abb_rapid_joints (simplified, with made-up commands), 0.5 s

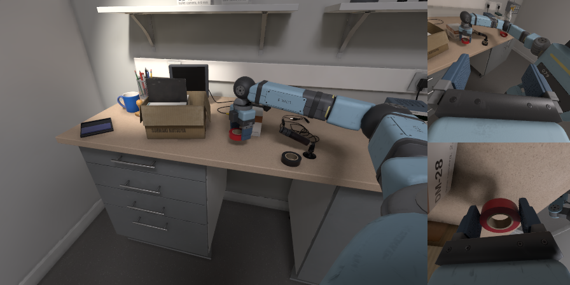R joints 66 74 -63 93 -95 93 121, 562 -585 1041, 0 2 -100, -97 25 0, 66. L joints 62 12 -25 96 -64 78 -25, 546 32 1360, -33 -94 -8, -94 32 13, 94. Torso joints 318. Camera 134 -60 1410, 63 -57 -53, -67 -74 0
T_ROB_R: MoveAbsJ [66.1,74.3,-63.3,92.9,-95.4,93.3,121.3], v10, fine, tool0;
T_ROB_R: g_MoveTo 66.1;
T_ROB_L: MoveAbsJ [62.3,11.9,-24.9,96.0,-64.1,78.2,-25.2], v10, fine, tool0;
T_ROB_L: g_MoveTo 94.0;
Set_torso [318.2];

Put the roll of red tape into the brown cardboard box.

T_ROB_R: MoveAbsJ [78.1,59.9,-60.2,78.1,-99.5,106.9,132.6], v300, fine, tool0;
T_ROB_R: g_MoveTo 63.0;
T_ROB_L: MoveAbsJ [62.3,12.0,-24.9,96.1,-64.1,78.2,-25.2], v10, fine, tool0;
